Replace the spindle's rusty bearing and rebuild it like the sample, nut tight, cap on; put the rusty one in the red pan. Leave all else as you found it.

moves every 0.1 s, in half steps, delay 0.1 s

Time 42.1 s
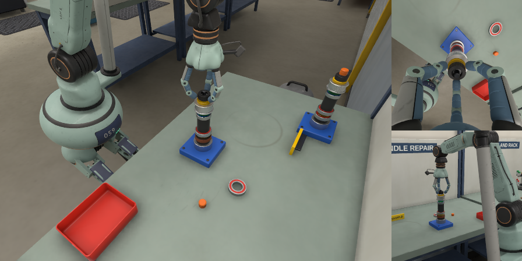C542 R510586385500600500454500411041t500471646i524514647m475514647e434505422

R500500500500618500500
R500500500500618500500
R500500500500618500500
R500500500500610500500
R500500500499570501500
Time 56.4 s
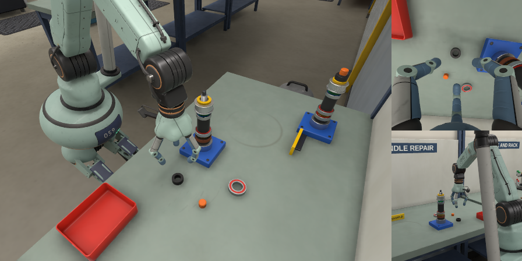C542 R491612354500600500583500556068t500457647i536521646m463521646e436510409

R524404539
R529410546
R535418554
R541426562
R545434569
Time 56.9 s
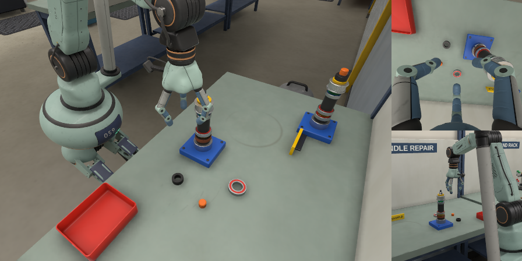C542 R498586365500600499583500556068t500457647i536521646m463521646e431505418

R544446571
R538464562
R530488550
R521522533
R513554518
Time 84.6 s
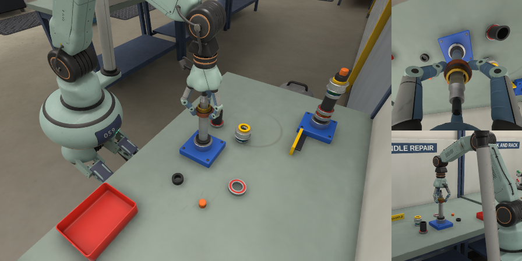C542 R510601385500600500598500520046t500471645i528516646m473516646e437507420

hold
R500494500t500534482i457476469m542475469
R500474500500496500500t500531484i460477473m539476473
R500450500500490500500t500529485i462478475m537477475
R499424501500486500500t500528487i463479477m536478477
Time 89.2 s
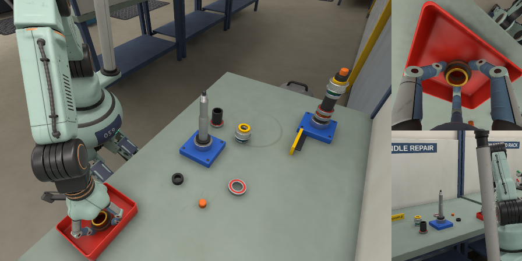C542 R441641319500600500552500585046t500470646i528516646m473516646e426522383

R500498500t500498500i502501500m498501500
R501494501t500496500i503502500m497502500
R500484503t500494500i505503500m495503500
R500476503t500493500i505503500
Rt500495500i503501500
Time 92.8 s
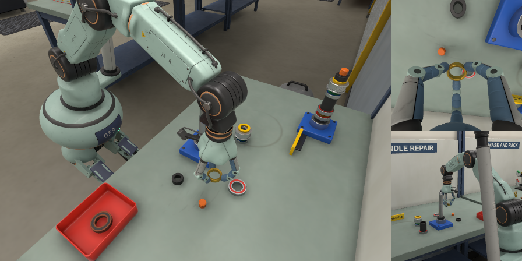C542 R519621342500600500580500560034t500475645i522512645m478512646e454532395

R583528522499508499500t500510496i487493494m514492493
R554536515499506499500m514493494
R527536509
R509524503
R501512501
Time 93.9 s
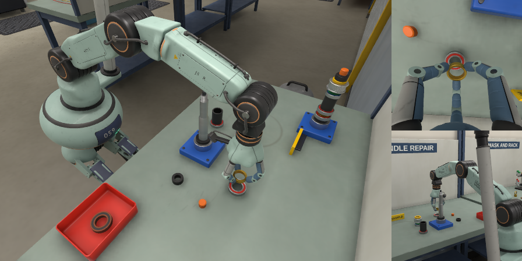C542 R535632346500600500583500556034t500475645i522512645m478512646e466548394

R499534499
R500518500
hold
Ri491495497m509495497
Rt500508497i489494496m511494496
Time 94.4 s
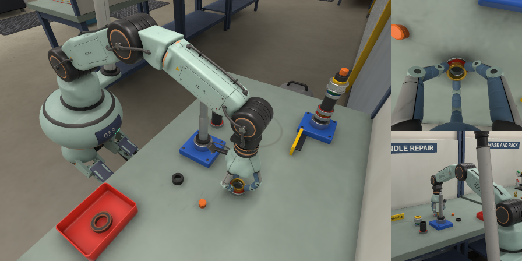C542 R535639345500600500583500556034t500475645i522512645m478512645e467551393

Rt500507498i491495497m509495497
R500500500t500502499i497498499m503498499
R499496501t500499500i501501500m499501500
Rt500497500i503502500m497502500
Rt500495500i504503500m496502500
Rt500485500i513508500m487508500
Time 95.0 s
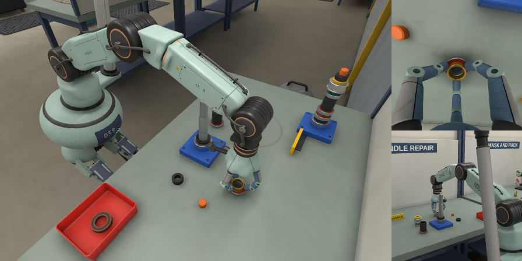C542 R535639345500600500583500556039t500473646i524513646m476513646e467551393

Rt500487501i511507501
R501506499m491506501
R500512500
R500516500
R500514500i501501500
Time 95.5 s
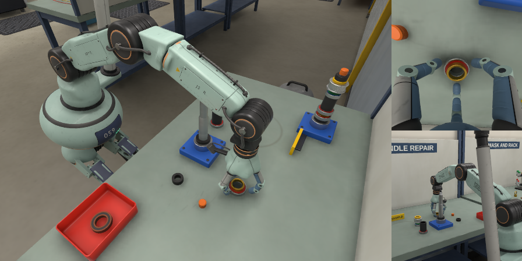C542 R535640345500600500583500556066t500459647i535520647m464521647e467551393

R500508500
hold
hold
R500502500t500506500i495497500m506497500
Rt500512500i490494500m511494500
R500502500t500512500i489494500m511494500
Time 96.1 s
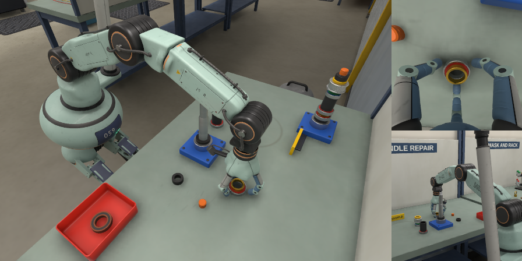C542 R535642345500600500583500556062t500462647i534519647m466520647e467552393

Rt500503499i496498499m504498499
Rt500508497i488494496m512493496
R500500500t500517493i478487489m523486489
R500486500t500523490i472483485m529483484
R500466500t500522491i473484486m528484485
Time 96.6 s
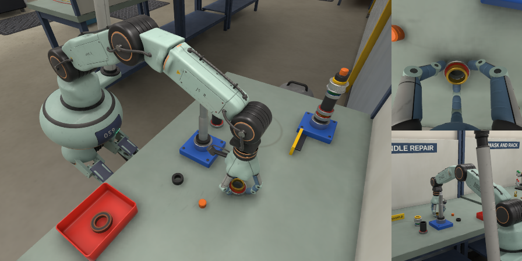C542 R535642345500600500583500556048t500468646i527516646m472516646e467552393

R499438501
R497414503m527485486
R495398509
R492394514
R487394520
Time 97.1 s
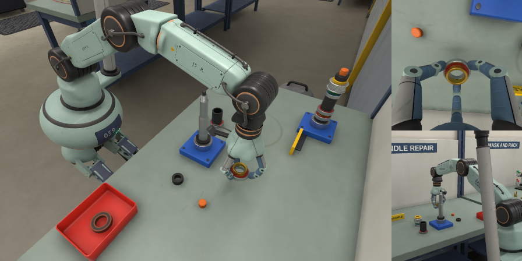C542 R534624346500600500583500555047t500469646i527515646m472516646e464544395

R483396528
R477398536
R470404544
R467410551
R464416557
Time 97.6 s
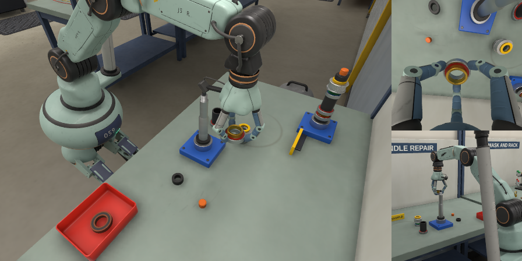C542 R528594356501600499583500555047t500469646i527515646m472516646e456528403

R459424565
R453436571
R449456578
R448476583
R456492571
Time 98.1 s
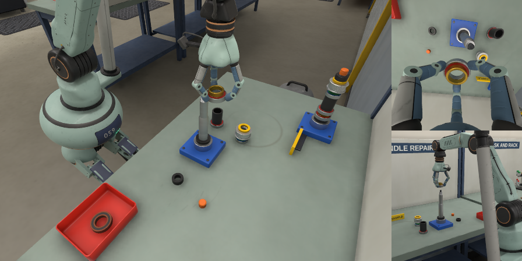C542 R516578375501600499583500555047t500469646i527515646m472516646e441511416

R467500551
R484502526
hold
hold
hold
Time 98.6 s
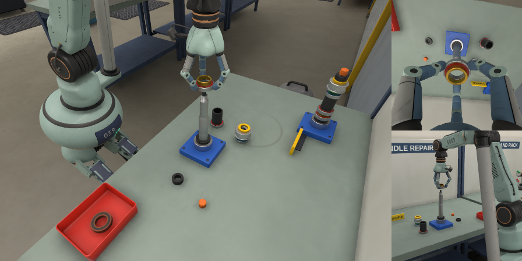C542 R510578385500600500583500555047t500469646i527515646m472516646e432504423

R500518500
R500540500
R500554500
R500562500
R500566500
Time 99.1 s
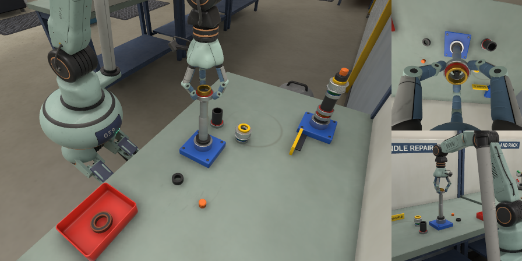C542 R510587385500600500583500556047t500469646i527515646m472516646e433505422

R500564500
R500556500
R500550500
R500538500
R499528501
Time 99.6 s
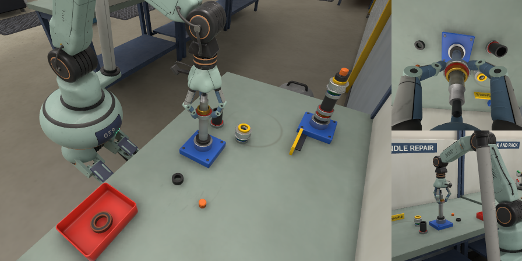C542 R510603385500600500583500556047t500469646i527515646m472516646e437507420

R499514501
R500504500i474483486m527484486
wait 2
R500500500t500511496i486491495m514491495
R500498500t500501500i499500500m501500500
R500494500t500498500i502501500m498501500
R500490500t500497500i503502500m497502500
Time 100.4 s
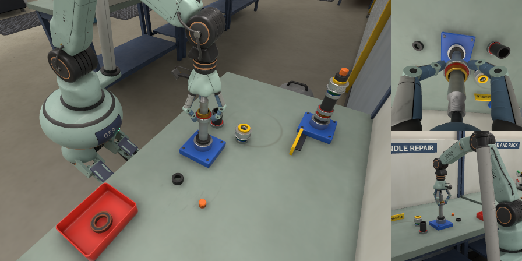C542 R510605385500600500583500556050t500467646i528516646m471516646e438508420

R500482500
R500480500
R500486500t500498500i501501500m499501500
Ri502501500m499501500
Rt500498501i502501501
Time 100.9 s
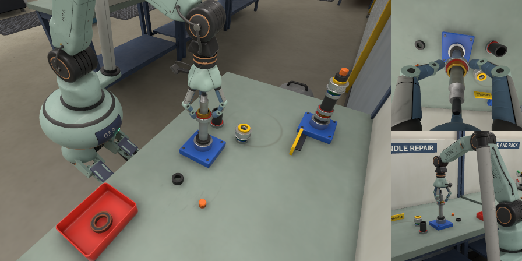C542 R510601385500600500583500556056t500464646i531518646m469518646e437507420

Rm499501501
Rt500504501i496498501m504497501
R500502500t500512500i490494500m510494500
Rt500502500i498499500m502499500
R500502500t500505499i493496498m507496498
Rt500501500i498500500m501499500
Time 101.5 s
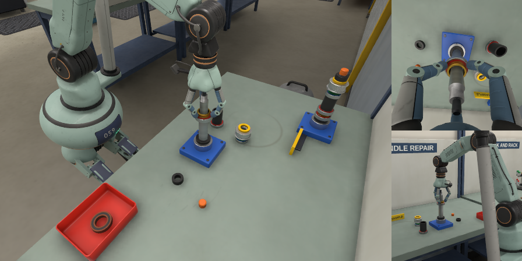C542 R510601385500600500583500556046t500469647i527515647m473515647e437507420

Rt500506499i493497499m506496499
Rt500504501i497499501m502499501
Rt500502499i497498499m503499499
R500502500t500505499i494496498m506497498
R500508500t500508496i490494495m511494495
R500514500t500508497m510494496
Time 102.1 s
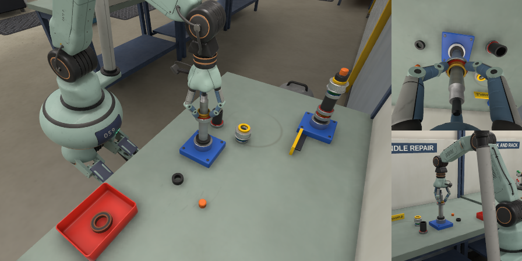C542 R510602385500600500583500556036t500474646i522513646m478513646e437507420

R500520500501500501500
R500526500i491495497m508495497
R500532500
R500536500
R500538500
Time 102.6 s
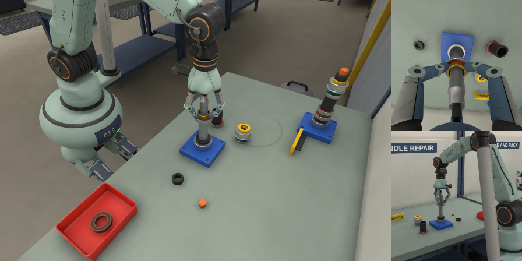C542 R510603385500600500583500556034t500475645i522512645m479512645e438508420

R500536500
R500528500
hold
hold
R500510500t500503499i496497499m504498499
R500502500t500499500i499500500m501500500
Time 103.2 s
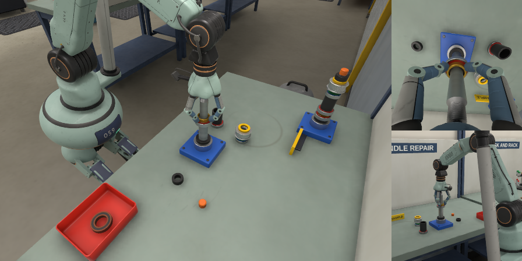C542 R510607385500600500583500556034t500475645i522513645m479512645e439509419

R500498500t500498500i502501500m498501500
R500494500t500496500i504502500m496502500
R500486500t500489500i510506500m490506500
R500478500t500482501i516509501m483510501
R500464500
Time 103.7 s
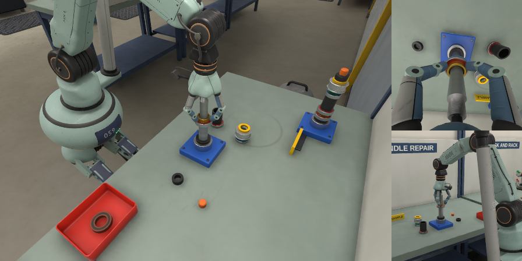C542 R510605385500600500583500556043t500470646i526515645m475515645e439508419

R500446500
R500420500t500496500i505503500
R500404500
R500402503
R503414506
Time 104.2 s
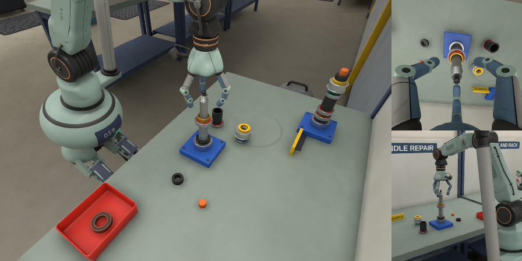C542 R510587385500600500583500556076t500454646i540523646m460523646e434506422

R508442518
R514474532
R523506551
R529532568
R533554577
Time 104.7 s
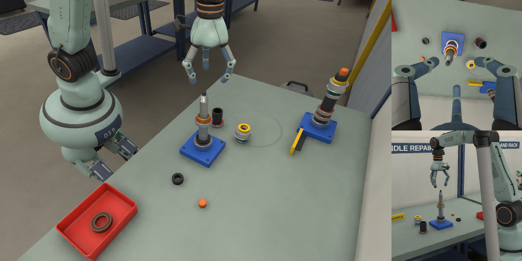C542 R513575392500600500583500555077t500454646i540523646m460523646e433505424

R533566577
R531574572
R528582564
R522590553
R519594542
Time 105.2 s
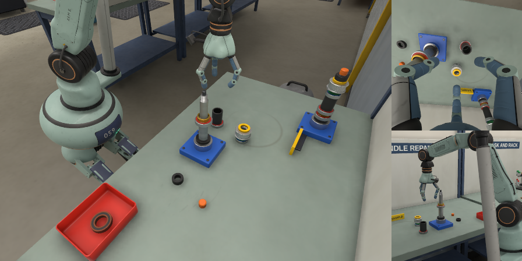C542 R522593411499600500583501556077t500454646i540523646m460523646e440507427

R512598531
R508596521
R503578511
R503550503
R500528500
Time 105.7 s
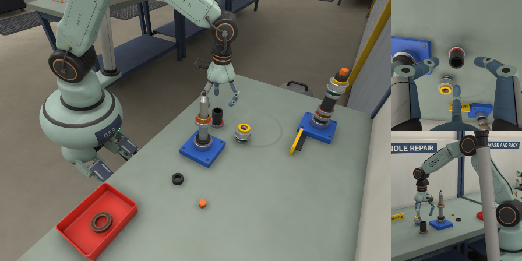C542 R525618419499600500583500556077t500454646i540523646m460523646e450513428

R500514500
hold
hold
hold
R500524500t500501500i498499500m502499500
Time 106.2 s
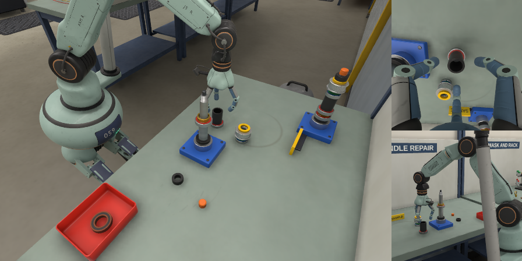C542 R525622419500600501583500556077t500454646i540523646m460523646e451515428

R500548500t500505500i494496500m506496500
R500568500t500501500i499499500m501499500
R500576500t500505500i495497500m505497500
R500566500t500501500i500500501m500500501
R500544500t500504500i495497500m505498500
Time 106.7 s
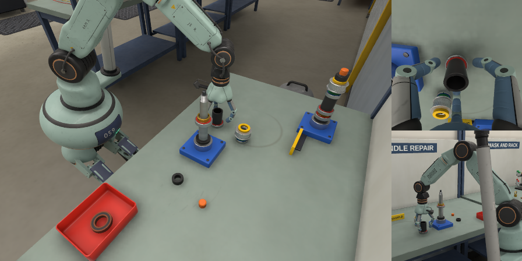C542 R525637419499600501583500556069t500457647i537521646m464521646e457520427

R500522500t500501500i500500501m500500501
hold
Ri501501500
hold
R499500501t500506500i494497499m506497499
R500502500t500512500i489494500m511494500
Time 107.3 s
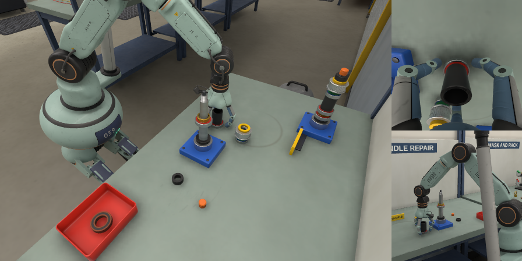C542 R525642419500600501583500556066t500459647i535520647m464520647e460522426

R500504500t500512500m511494500
Rt500503499i496498499m505497499
Rt500509497i488493495m513492495
Rt500518492i477486488m524486488
R500498500t500524490i472483485m529483484
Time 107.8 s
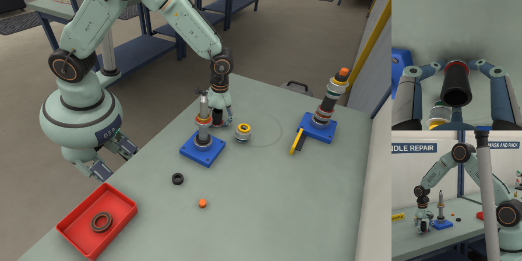C542 R525642419500600501583500556049t500467646i528516646m472516647e460522426

R500484500t500523491i473484486
R500464500m527484485
R500438500
R499416499m527484486
R498402496
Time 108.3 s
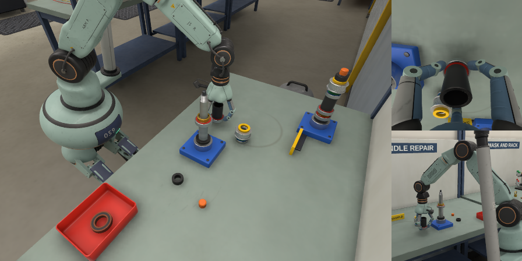C542 R525633419500600501583500556047t500468646i527516646m473516646e457519427

R495394493
R495392487
R492394482
R491398475
R486398468
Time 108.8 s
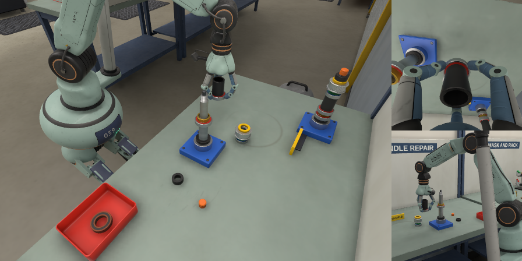C542 R524605416500600500583500556047t500468646i527516646m473516646e445510428

R481402458
R478408450
R477422443
R472440436
R467460423
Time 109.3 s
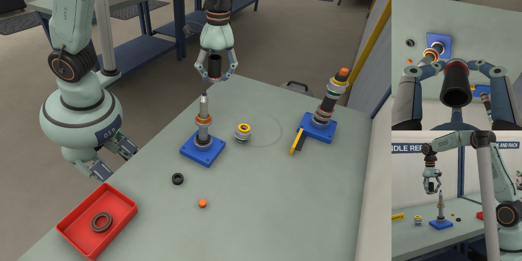C542 R518581403500600501583500556047t500468646i527516646m473516646e436505426

R466480416
R469494428
R478500447
R489500474
hold
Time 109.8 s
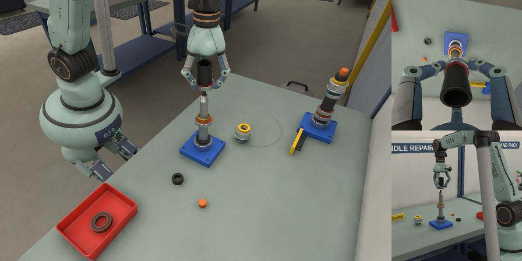C542 R510577385500600501583500556047t500468646i527516646m473516646e433505422

hold
hold
R500522500t500526488i468482482m531480481
R501548501t500535481i459476470m541475470
R501564501t500536480i458476469m542474468
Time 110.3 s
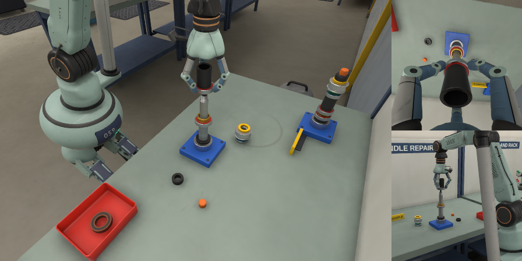C542 R510581385500600500583500556047t500468646i527516646m473515646e433505422

R500570500499500499500t500536480i458475468m543475467
R500572500
R499570501
R499556501
R500542500
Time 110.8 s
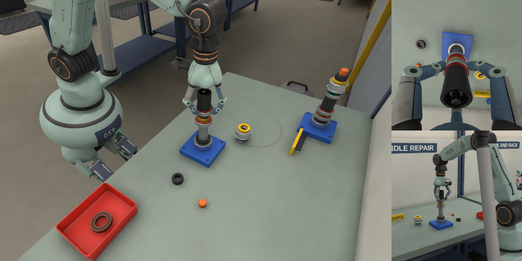C542 R510600385500600500583500556046t500469645i526516645m473516646e437507420

R500532500
R499530501
R500530500
R500524500
R500520500
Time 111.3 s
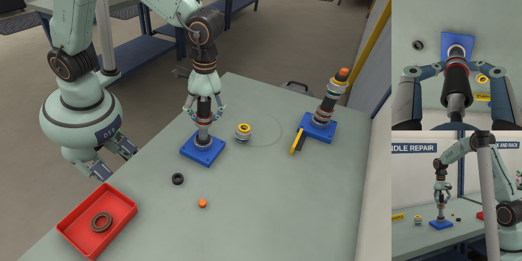C542 R510605385501600499583500556046t500470645i526517645m472515645e438508420

hold
Rt500528487i467479479m535480478
R500510500t500510497i487492496m514492496
R500500500t500499500i500500501m499500500
R500496500t500497500i502501500m498501500
R499492499t500497500i502501500m498501500
R499484499
R500480500
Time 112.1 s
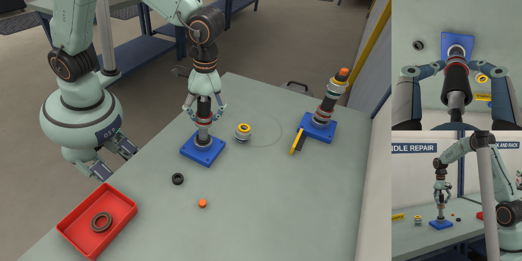C542 R510604385500600500583500556052t500466645i528518646m469517646e438508420

R500486500t500501500i501501500m499501500
Rt500499501i503501500
Rt500498501m498502500
Rt500497501i503500500
Rt500504501i496497501m504498501
Rt500510501i491494501m510495501
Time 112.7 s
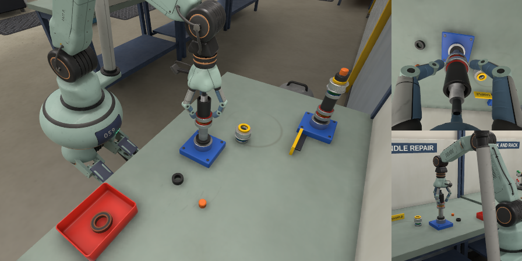C542 R510601385500600500583500556057t500464646i531519646m468518646e437507420

R500502500
Rt500503499i497498499m504498499
Rt500507498i492495497m509495497
Rt500509497i489493496m512493495
Ri490494497m511493496
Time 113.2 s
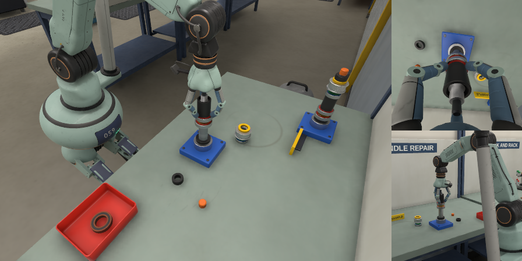C542 R510601385500600500583500556039t500473646i523514646m476514646e437507420

Rt500506498i492495497m509495497
R499502501
R500512500t500506498
R500522500t500507497m510495496
R499534501i492494496m510494496
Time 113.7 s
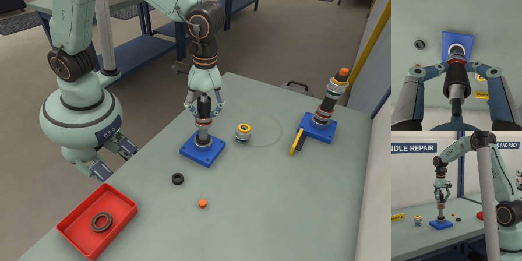C542 R510602385501600500583500556035t500474646i521513645m477513646e437507420

R499546501i491494497
R499552501
R500554500t500507498i494495499m510495497
R500550500t500508498i493495499m511494496
R500544500
